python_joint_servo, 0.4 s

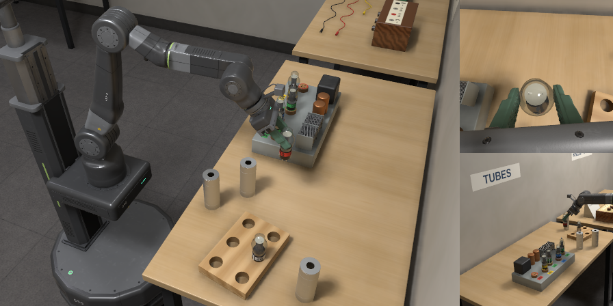R joints -10 26 68 1 45 -2, 709 46 238, 65 12 -75, 19 -98 0, 44. Torso joints 296. Base. Camera 939 -892 1029, -30 69 -66, 92 39 -1
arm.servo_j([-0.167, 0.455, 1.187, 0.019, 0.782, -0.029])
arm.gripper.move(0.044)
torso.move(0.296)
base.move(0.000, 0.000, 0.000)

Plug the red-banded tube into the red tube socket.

arm.servo_j([-0.347, 0.520, 1.107, -0.158, 0.810, 0.241])
arm.gripper.move(0.034)
